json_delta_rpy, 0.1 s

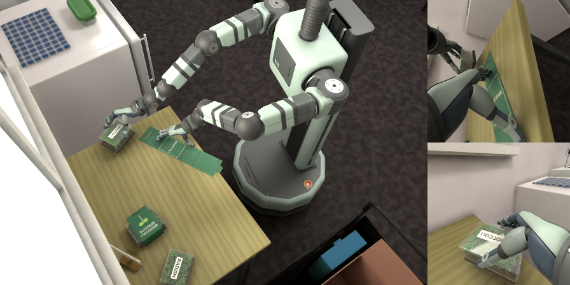R 782 -81 82, 60 50 -63, 64 -77 -1, 81, tips 12 -11 103, 17 83 106, 3 83 105, -11 84 102. L 567 8 -4, 21 27 -94, -80 59 -1, 81, tips 12 31 89, 17 -110 89, 3 -110 91, -11 -111 88. Base. Camera 701 790 1297, -18 -48 -86, -94 35 0

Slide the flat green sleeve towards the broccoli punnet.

{"right": {"grip": 0.82}, "left": {"position": {"x": 0.7, "y": -7.4, "z": -0.1}, "rotation": {"roll": 0.3, "pitch": 0.0, "yaw": 0.3}}}
